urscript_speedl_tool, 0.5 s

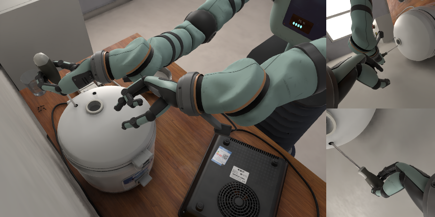R -241 384 382, -83 11 55, -53 15 -83, 23, tips 12 20 105, 20 56 106, 5 56 105. L -65 352 246, -81 47 -36, 41 0 -91, 15, tips 13 -20 104, 13 -59 105, 5 -37 62. Camera 778, 1 80 59, 100 -1 0

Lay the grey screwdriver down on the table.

speedl(in_tool([0.004, -0.025, -0.005, -0.67, -0.07, 0.03]), a=5) # right
rq_move(228) # right
set_thumb([0.002, 0.000, 0.000]) # right
set_index([0.000, 0.000, 0.000]) # right
set_middle([0.000, 0.000, 0.000]) # right
speedl(in_tool([0.000, 0.000, -0.001, 0.00, 0.00, 0.00]), a=5) # left
rq_move(207) # left
set_thumb([0.000, 0.000, 0.000]) # left
set_index([0.000, 0.000, 0.000]) # left
set_middle([0.000, 0.000, 0.000]) # left
